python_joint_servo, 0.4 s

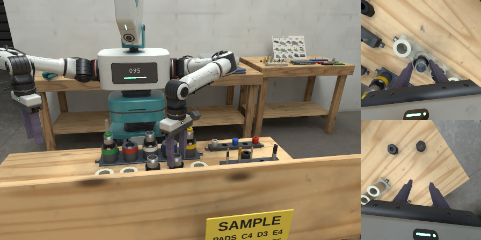R joints 126 65 -117 103 -74 93 -97, 432 -358 176, 0 0 -100, -75 -67 0, 58. L joints 106 25 -109 80 -73 81 -84, 532 140 108, 0 0 -100, 72 -70 0, 57. Torso joints 328. Base. Camera 1347 31 611, -91 14 -39, 14 99 1
right.servo_j([2.206, 1.128, -2.042, 1.797, -1.299, 1.622, -1.686])
right.gripper.move(0.058)
left.servo_j([1.857, 0.444, -1.908, 1.394, -1.277, 1.415, -1.459])
left.gripper.move(0.057)
torso.move(0.328)
base.move(0.000, 0.000, 0.000)

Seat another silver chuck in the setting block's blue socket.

left.servo_j([1.854, 0.443, -1.909, 1.393, -1.278, 1.411, -1.459])
left.gripper.move(0.017)
